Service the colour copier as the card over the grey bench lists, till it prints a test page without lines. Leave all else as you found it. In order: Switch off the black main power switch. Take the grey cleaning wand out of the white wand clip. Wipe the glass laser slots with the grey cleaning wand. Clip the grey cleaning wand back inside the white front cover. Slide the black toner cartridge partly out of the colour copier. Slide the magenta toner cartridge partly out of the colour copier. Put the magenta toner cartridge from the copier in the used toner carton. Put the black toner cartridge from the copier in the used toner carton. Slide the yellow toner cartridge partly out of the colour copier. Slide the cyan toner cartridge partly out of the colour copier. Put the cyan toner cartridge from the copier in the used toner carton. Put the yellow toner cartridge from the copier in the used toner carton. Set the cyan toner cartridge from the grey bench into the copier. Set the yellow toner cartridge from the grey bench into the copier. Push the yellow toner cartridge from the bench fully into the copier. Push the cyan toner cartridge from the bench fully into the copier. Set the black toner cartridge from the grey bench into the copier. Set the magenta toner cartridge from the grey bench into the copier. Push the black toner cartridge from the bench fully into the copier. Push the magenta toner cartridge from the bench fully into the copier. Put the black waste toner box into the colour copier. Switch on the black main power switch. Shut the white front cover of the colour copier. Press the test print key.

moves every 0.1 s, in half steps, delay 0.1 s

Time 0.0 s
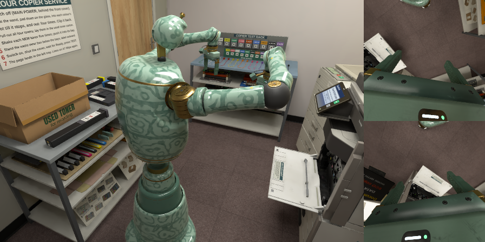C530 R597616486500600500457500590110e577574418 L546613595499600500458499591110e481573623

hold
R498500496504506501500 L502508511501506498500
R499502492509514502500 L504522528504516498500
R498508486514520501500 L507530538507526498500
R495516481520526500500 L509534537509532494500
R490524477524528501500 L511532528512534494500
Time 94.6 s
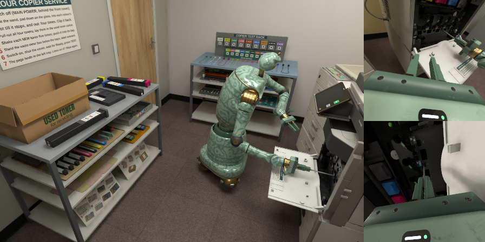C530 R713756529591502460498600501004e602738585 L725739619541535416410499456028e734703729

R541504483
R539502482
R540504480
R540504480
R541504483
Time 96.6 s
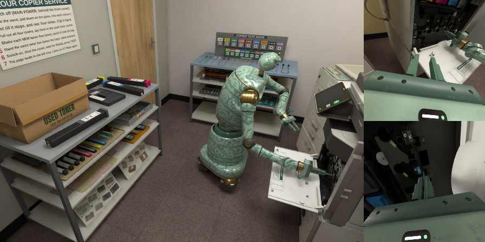C530 R730756521592502460498600501004e621736577 L726739619541535416410499456028e734703729

R458504519
R458504519
R458504519
R458504519
R457504520
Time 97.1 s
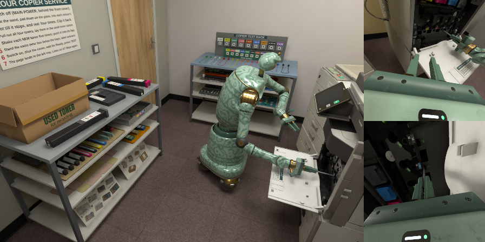C530 R719756526592502460498600501004e609738581 L725739619541535416410499456028e734703729

R457504520
R458504519
R458504519
R458502519
R458502519
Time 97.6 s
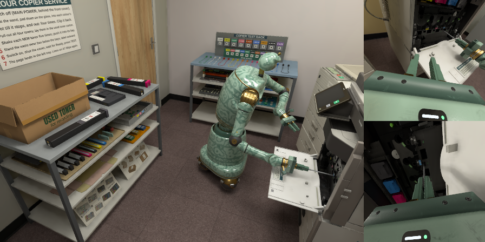C530 R708756531592502460498600501004e598737587 L725739619541535416410499456028e734703729

R457504517
R457504520
R457502520
R458502519
R458504519
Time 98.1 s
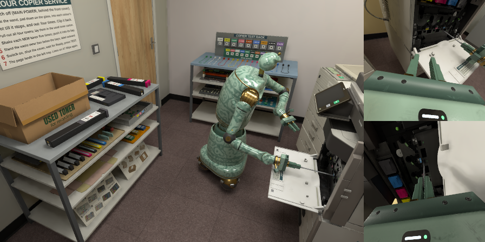C530 R697756536592502460498600501004e588735592 L725739619541535416410499456028e734703729

R457504517
R457502517
R457502520
R457502520e457476510
R458502519e458474509
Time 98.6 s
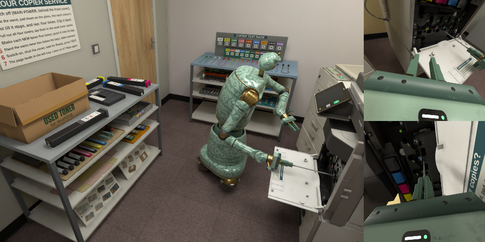C530 R686756540592502460498600501004e579732598 L725739619541535416410499456028e734703729

R458502519e460476510
R458504519e462476514
R458504519
R455502519
R457502517502500504500
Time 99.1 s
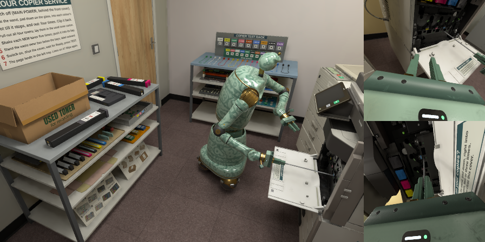C530 R676756545592502460498600501004e570727603 L725739619541535416410499456028e734702729

R458500519500502500500
R454500521500502500500
R453498525500500500500
R472498544
R496496565500500497500
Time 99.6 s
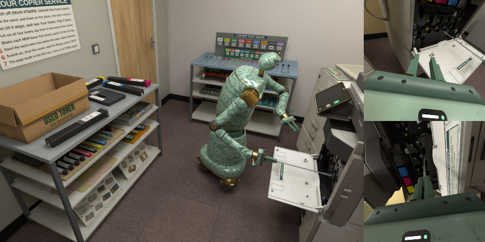C530 R664756551591502460498600500003e563721610 L725739619541535416410499456028e734702729

R516498578
R532498577
R543498553
R543498525
R527500508
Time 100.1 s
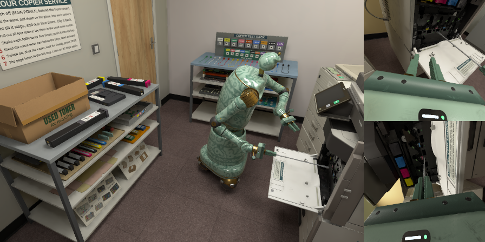C530 R671756568591500459500600500003e566721624 L725739619541535416410499456028e734702729

hold
R500498500
hold
hold
R501500498
R505500496
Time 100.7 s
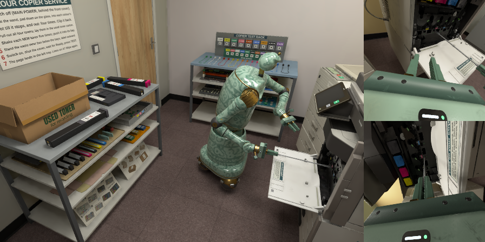C530 R673756569591500459500600500003e568723624 L725739619541535416410499456028e734702729

R508500496
R510500497
R507496498
R505494496
R508494496
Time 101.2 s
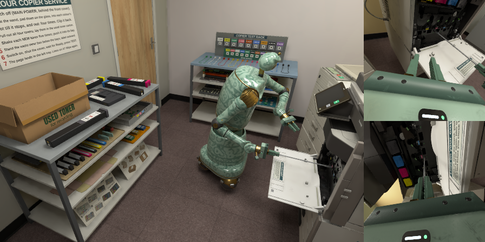C530 R676756568591500459500600500003e569724623 L725739619541535416410499456028e734702729

R512496494
R510498497
hold
hold
hold
R501504498502500504500
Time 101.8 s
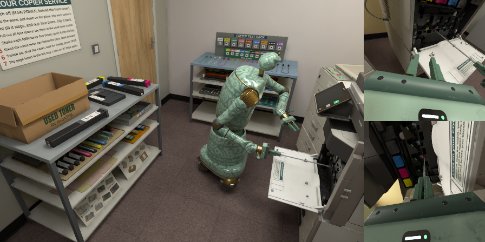C530 R678755567591500459500600500003e571725622 L725739619541535416410499456028e734702729

R508506496501500508500
R519506492501500508500
R527506488
R534506485
R538504483504498508500
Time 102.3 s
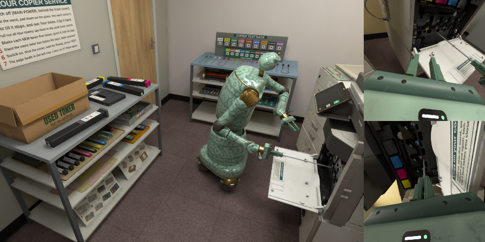C530 R681756565591502459498600500004e573727620 L725739619541535416410499456028e734702729

R541502483
R541504483
R541506483
R539504482
R539504482
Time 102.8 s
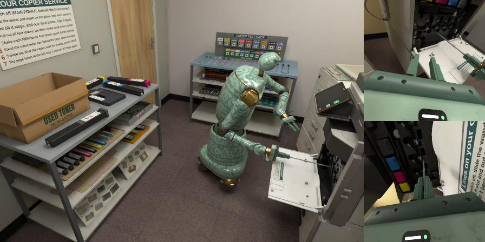C530 R692756561592502460498600501004e581733614 L725739619541535416410499456028e734702729

R539504482
R541504483
R541504483
R539504482
R539504482
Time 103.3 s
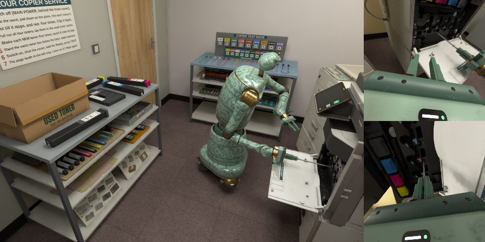C530 R703756556592502460498600501004e591738609 L725739619541535416410499456028e734702729

R539506482
R541504483
R541504483
R541504483
R539506482
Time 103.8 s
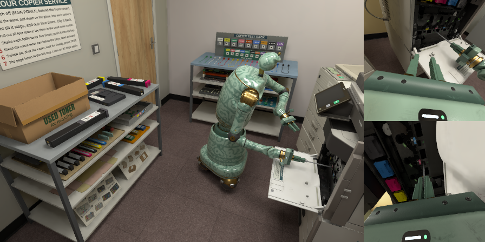C530 R714756551592502460498600501004e601741603 L725739619541535416410499456028e734702729

R541504483
R541504483
R541504483
R539504482
R539504482
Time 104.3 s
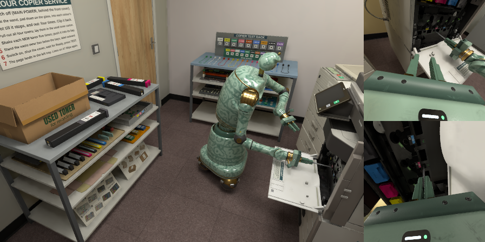C530 R726756546592502460498600501004e611742598 L725739619541535416410499456028e734702729

R542504481
R542504481
R541504483
R541506483
R542506481
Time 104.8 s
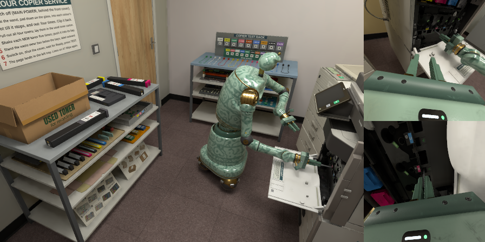C530 R737756541592502460498600501004e623741594 L725739619541535416410499456028e734702729

R540504480
R540504480
R538504483
R524504491
hold
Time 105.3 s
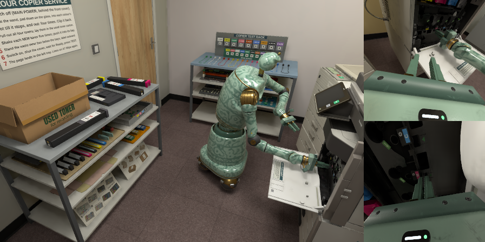C530 R748756536592502460498600501004e635738589 L725739619541535416410499456028e734702729

R505504496
hold
R501504498502502507500
R485504506
R465504513
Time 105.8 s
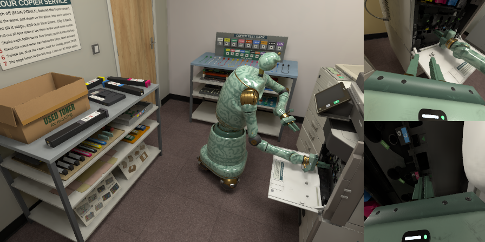C530 R748756536592502460498600501004e635738589 L725739619541535416410499456028e734702729

R454504521
R455504519
R458504519
R458504519
R458504519
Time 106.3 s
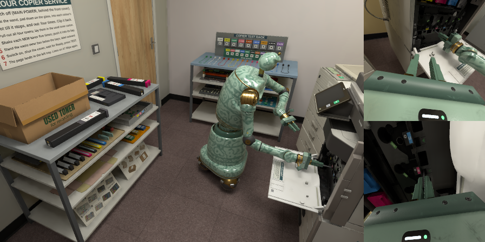C530 R738756540591502459498600501004e624741594 L725739619541535416410499456028e734702729

R458504519
R457504520
R458504519
R458504519
R457504517
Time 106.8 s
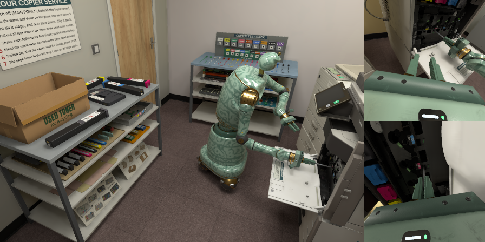C530 R727756545591502459498600501004e613742599 L725739619541535416410499456028e734702729

R458504519
R458504519
R457504520
R457504520
R458504519
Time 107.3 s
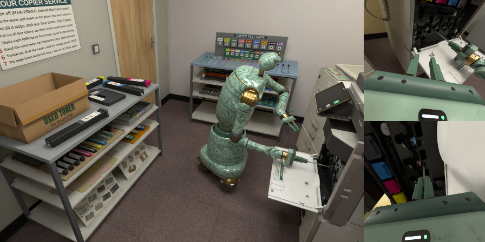C530 R716756550591502459498600500004e602741604 L725739619541535416410499456028e734702729

R458502519
R455502519
R457504517
R458504519
R458502519
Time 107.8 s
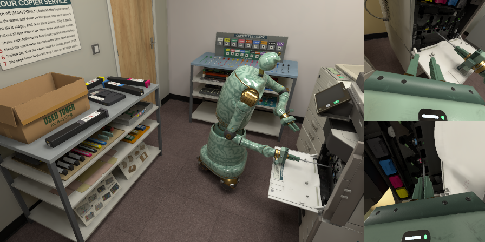C530 R705756555591502459498600500004e592738609 L725739619541535416410499456028e734702729

R458502519
R458504519
R458504519
R457502520e457478510
R457502520e457476507
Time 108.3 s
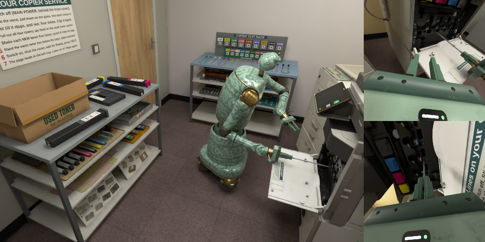C530 R694756560591502459498600500004e583734615 L725739619541535416410499456028e734702729

R457504520
R458502519
R458502519
R458502519
R461502518504500505500
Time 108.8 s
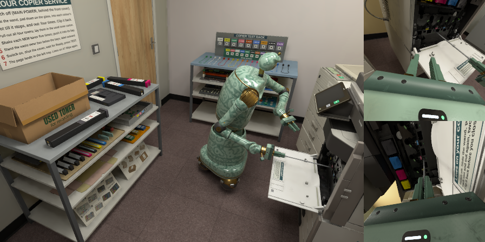C530 R683756565591502459498600500004e574728619 L725739619541535416410499456028e734703729

R474502511
hold
hold
hold
R518502493502500507500
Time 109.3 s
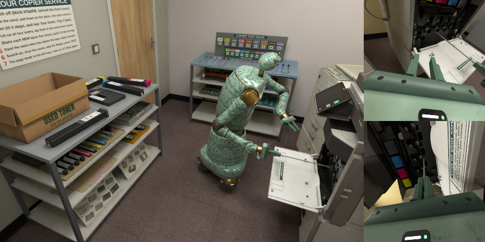C530 R678756567591502460498600501004e570725622 L725739619541535416410499456028e734703729

R534502485
R542504481502500507500
R541504483
R541502483
R539502482
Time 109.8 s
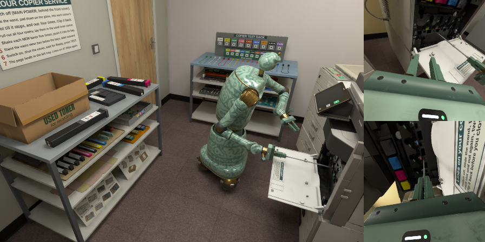C530 R687756563591502459498600500004e576730618 L725739619541535416410499456028e734703729

R539504482
R541504483
R541504483
R539504482
R541504483
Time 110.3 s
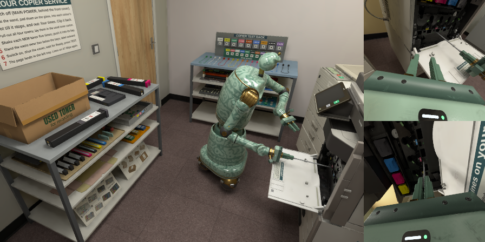C530 R698756558591502459498600500004e585735613 L725739619541535416410499456028e734703729

R541502483
R541502483
R539504482
R539504482
R541504483
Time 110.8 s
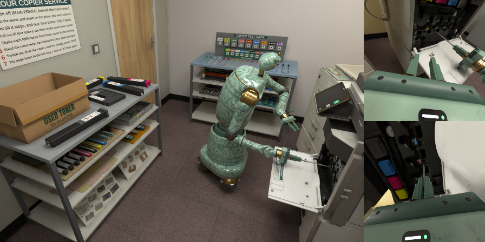C530 R709756553591502459498600501004e595739607 L725739619541535416410499456028e734703729

R541504483
R539504482
R539504482
R541504483
R541504483
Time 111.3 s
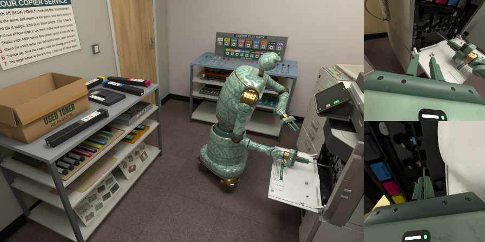C530 R720756548591502459498600501004e605741602 L725739619541535416410499456028e734703729

R539504482
R539504482
R541504483
R541504483
R541504483
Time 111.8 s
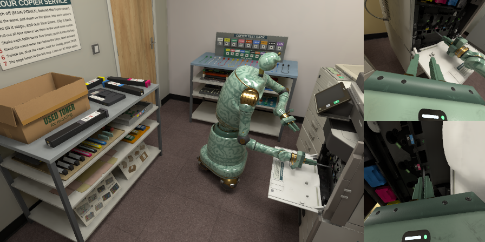C530 R731756543591502459498600501004e616742597 L725739619541535416410499456028e734703729

R541502483
R539504482
R542504481
R541504483
R541504483
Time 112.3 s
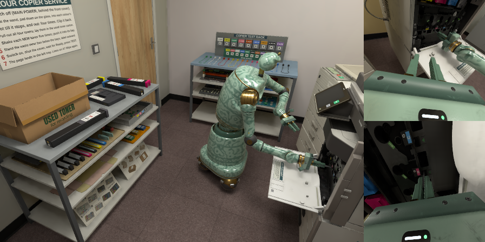C530 R742756538591502459498600501004e628740592 L725739619541535416410499456028e734703729

R538504483
R523504490
hold
hold
hold
R485504506
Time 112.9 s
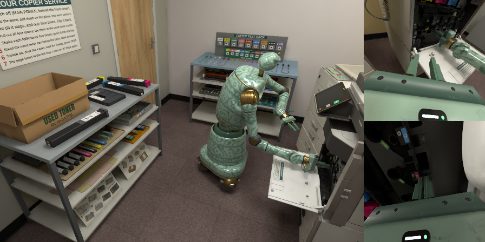C530 R748757536591502459498600501004e635738590 L725739619541535416410499456028e734703729

R464504515
R453504519
R455502519
R458504519
R458506519
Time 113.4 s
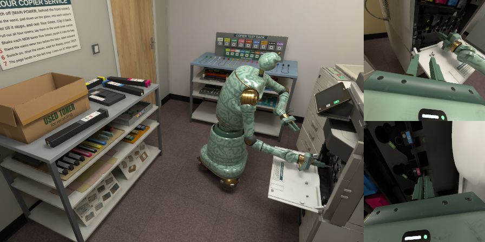C530 R740756539591502459498600501004e626741593 L725739619541535416410499456028e734703729

R458504519
R458504519
R458504519
R457504520
R455504519
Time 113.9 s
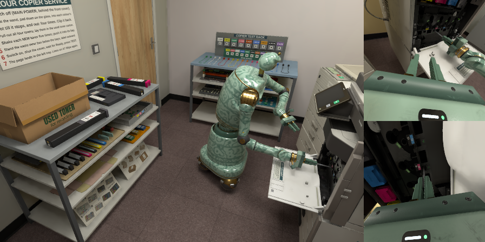C530 R729756544591502459498600501004e615742598 L725739619541535416410499456028e734703729

R457504517
R458504519
R458504519
R457504520
R458504519
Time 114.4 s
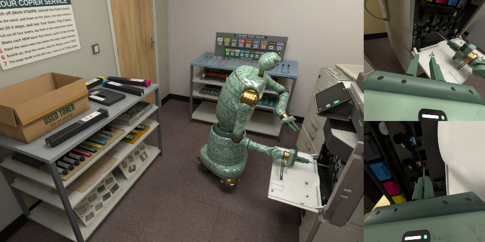C530 R718756549591502459498600500004e605741603 L725739619541535416410499456028e734703729

R458502519
R457502517
R455504519
R457504520
R458502519
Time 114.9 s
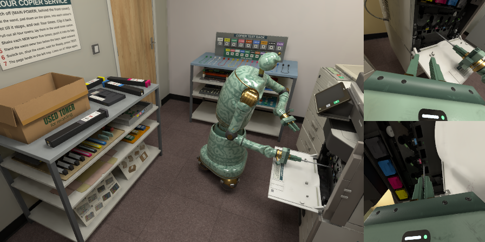C530 R707756554591502459498600500004e594739608 L725739619541535416410499456028e734703729

R457502517
R458504519
R458504519
R458502519
R455502519
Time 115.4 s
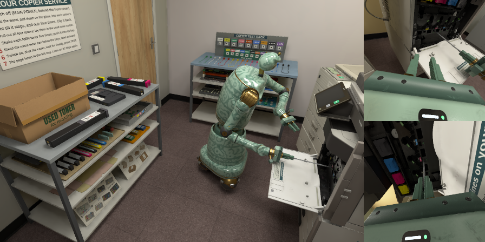C530 R696756559591502459498600500004e585735614 L725739619541535416410499456028e734703729

R455502519e457476510
R458502519e458474509
R458504519e463474512
R458502519e464474515
R458502519e464474515
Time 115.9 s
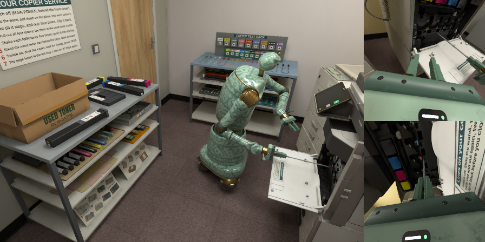C530 R685756564591502459498600500004e576730618 L725739619541535416410499456028e734702729

R461502518e466474515
R473502512e475480506
hold
hold
hold
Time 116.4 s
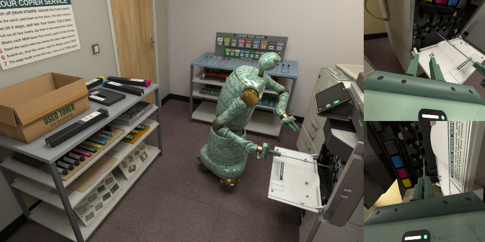C530 R678756567591502459498600500004e570725622 L725739619541535416410499456028e734702729

R516502492
R535502484
R542504481
R541504483
R541502483
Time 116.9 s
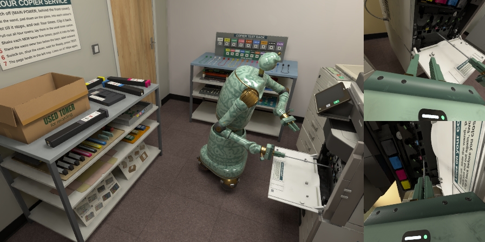C530 R685756564591502459498600500004e575729619 L725739619541535416410499456028e734703729

R539504482
R538504483
R541504483
R541504483
R539502482
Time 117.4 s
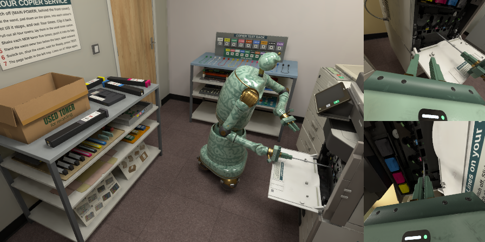C530 R696756559591502459498600500004e583734614 L725739619541535416410499456028e734702729

R539504482
R541504483
R541504483
R539504482
R539504482
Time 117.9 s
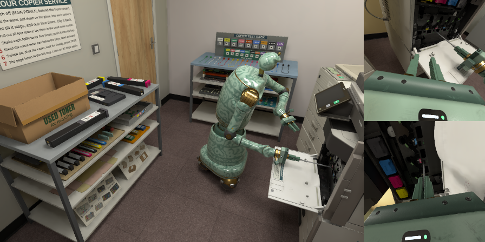C530 R707756554591502459498600500004e593739608 L725739619541535416410499456028e734702729

R541504483
R541504483
R539504482
R539502482
R541504483
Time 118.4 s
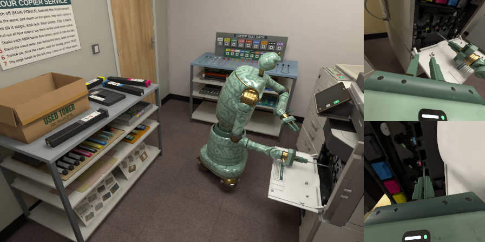C530 R718756549591502459498600500004e603741603 L725739619541535416410499456028e734703729

R541504483
R541504483
R539504482
R539504482
R541504483
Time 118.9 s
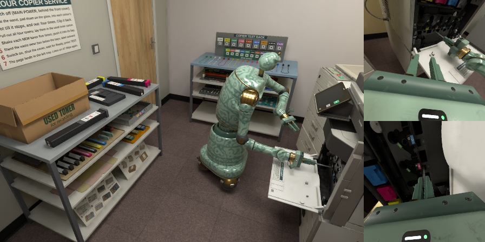C530 R729756544591502459498600501004e614742598 L725739619541535416410499456028e734702729

R541504483
R541504483
R541504483
R541504483
R540504480
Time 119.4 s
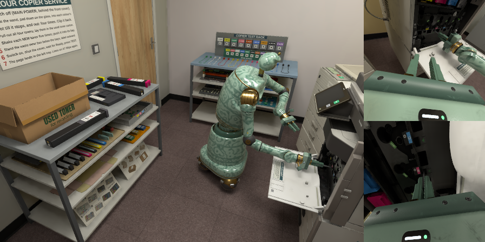C530 R740756539591502459498600501004e626741593 L725739619541535416410499456028e734703729

R540504480
R538504483
R523504490
R508504496
hold
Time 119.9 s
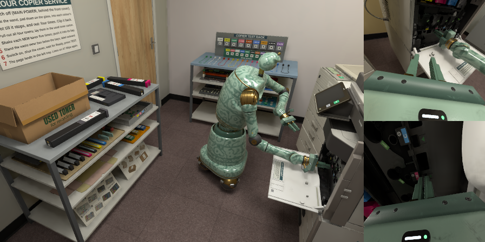C530 R748757536591502460498600501004e635738590 L725739619541535416410499456028e734703729

hold
R485502506
R464502515
R454506521
R455504519
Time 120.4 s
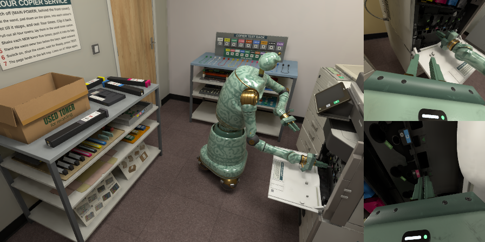C530 R743756538591502459498600501004e632739591 L726739619541535416410499456028e734703729

R457504520
R458504519
R458504519
R458504519
R457504520
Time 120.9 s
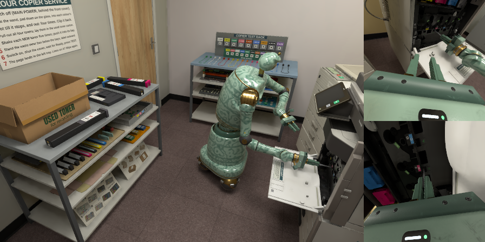C530 R732756543591502459498600501004e620742596 L725739619541535416410499456028e734702729

R458504519
R458504519
R458504519
R455504519
R455504519
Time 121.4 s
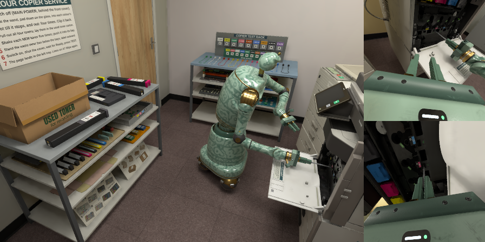C530 R721756548591502459498600501004e609742601 L725739619541535416410499456028e734702729

R458504519
R458504519
R458502519
R458502519
R458504519
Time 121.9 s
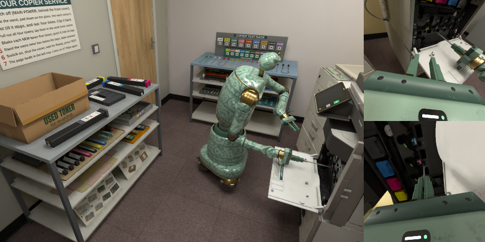C530 R710756552591502459498600500004e598740606 L725739619541535416410499456028e734702729

R457504520
R457504520
R458502519
R458502519
R458502519
